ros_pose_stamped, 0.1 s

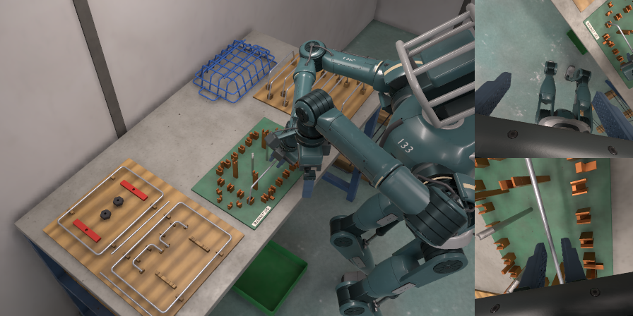R 430 -144 89, 27 -20 -94, -76 55 -33, 21. L 381 170 429, 0 0 -100, 0 -100 0, 110. Base. Camera 495 849 1290, 4 -64 -77, -100 -3 -3
right_pose: {position: {x: 0.4295, y: -0.1440, z: 0.0893}, orientation: {x: -0.448, y: 0.878, z: -0.151, w: 0.077}}
right_gripper: {position: 0.0210}
left_pose: {position: {x: 0.3806, y: 0.1697, z: 0.4288}, orientation: {x: 1.000, y: 0.000, z: 0.001, w: 0.000}}
left_gripper: {position: 0.1100}
base: {forward: 0.0000, left: 0.0000, turn_left: 0.000}

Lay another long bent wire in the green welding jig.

right_pose: {position: {x: 0.4260, y: -0.1413, z: 0.1033}, orientation: {x: -0.449, y: 0.877, z: -0.152, w: 0.076}}
left_pose: {position: {x: 0.3806, y: 0.1699, z: 0.4290}, orientation: {x: 1.000, y: 0.000, z: 0.001, w: 0.000}}
base: {forward: -0.0001, left: 0.0001, turn_left: 0.000}
